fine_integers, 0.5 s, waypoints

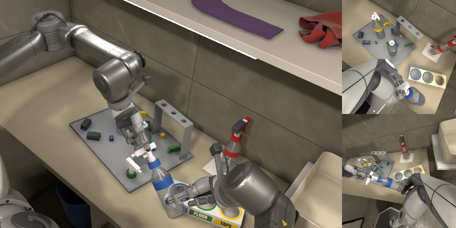R 447 -259 299, -50 61 -61, 83 13 -54, 72, tips 11 7 134, 25 95 135, 7 95 135, -12 95 131. L 510 -47 251, 4 -77 -64, -32 -62 72, 11, tips 16 -36 134, 26 -63 135, 7 -63 135, -11 -47 60. Base. Camera 29 -606 976, 55 55 -63, 76 -65 10
44713,-25947,29868,-16348,-15209,-679,7189,1142,674,13381,2497,9495,13547,666,9471,13501,-1176,9494,13094,51006,-4710,25100,22462,-3464,2126,1092,1613,-3588,13416,2576,-6300,13496,675,-6300,13507,-1068,-4704,6010,0,0,0

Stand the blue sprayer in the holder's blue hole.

43303,-27086,28726,-16374,-15332,-382,7218,1114,703,13380,2482,9549,13557,663,9486,13502,-1172,9464,13118,56629,-10583,28116,25838,-10592,3635,0,1123,-5635,12691,2357,-5162,13056,620,-5550,13186,-1067,-4642,6020,-9,-3,0
